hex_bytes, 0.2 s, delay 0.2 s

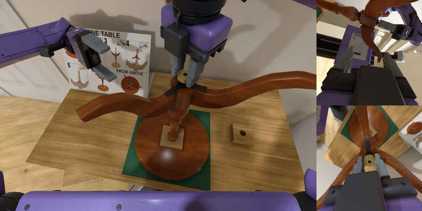R 55 231 222, 3 100 1, -67 1 74, 31. L -135 277 302, 75 -2 -66, 5 -100 8, 80. Base. Head 0 58. Camera 639, 0 85 53, 100 0 0

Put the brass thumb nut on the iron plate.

7F280D80282680BD9BFF6800800800800800800266800800800800800
